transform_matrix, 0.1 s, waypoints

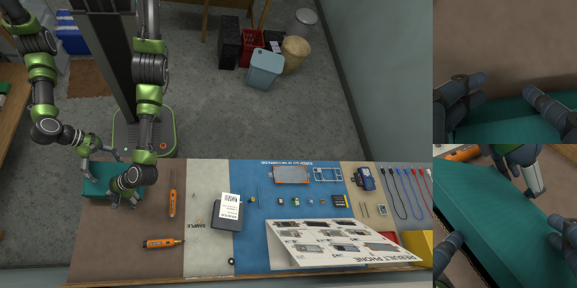R 529 -31 116, 62 36 -70, 65 -74 20, 95, tips 0 -56 146, 12 56 147, -12 56 147. L 654 18 61, 31 -20 -93, -36 -93 8, 40, tips 0 29 146, 12 -28 146, -12 -28 147. Base. Camera 819 251 958, -38 17 -91, 15 98 12
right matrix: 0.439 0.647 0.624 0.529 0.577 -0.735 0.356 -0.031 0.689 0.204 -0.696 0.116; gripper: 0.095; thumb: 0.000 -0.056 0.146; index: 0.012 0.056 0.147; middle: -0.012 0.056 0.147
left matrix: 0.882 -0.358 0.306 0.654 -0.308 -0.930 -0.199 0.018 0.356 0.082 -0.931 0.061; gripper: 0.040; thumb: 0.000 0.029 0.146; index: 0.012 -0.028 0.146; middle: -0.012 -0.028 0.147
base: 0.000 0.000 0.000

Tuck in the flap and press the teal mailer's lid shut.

right matrix: 0.368 0.634 0.680 0.525 0.592 -0.724 0.355 -0.031 0.717 0.272 -0.641 0.106; gripper: 0.081; thumb: 0.000 -0.054 0.146; index: 0.012 0.055 0.147
left matrix: 0.882 -0.358 0.306 0.654 -0.308 -0.930 -0.199 0.017 0.356 0.081 -0.931 0.061
base: 0.000 0.001 -0.001
